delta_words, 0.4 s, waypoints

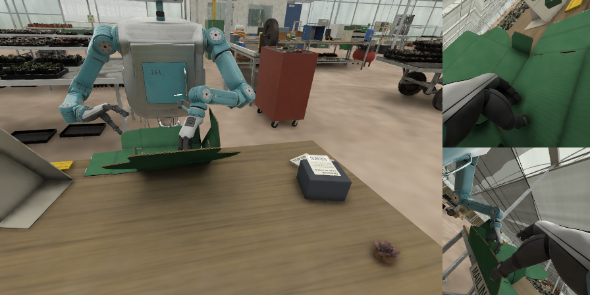R -383 373 817, 79 56 -25, 54 -83 -17, 95, tips 30 0 126, 21 109 123, 4 110 125. L -118 450 755, -3 100 1, 24 0 97, 34, tips 15 -21 124, 21 -70 125, 4 -71 124. Base. Camera 1287, 2 49 87, 100 -3 0

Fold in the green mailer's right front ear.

R right 8 down 9 near 3 tipaway 0 open 1t485488497i500497501m500497501 L right 1 down 9 away 1 tipaway 0 close 1t500497500i500500500m500499500 B500500500
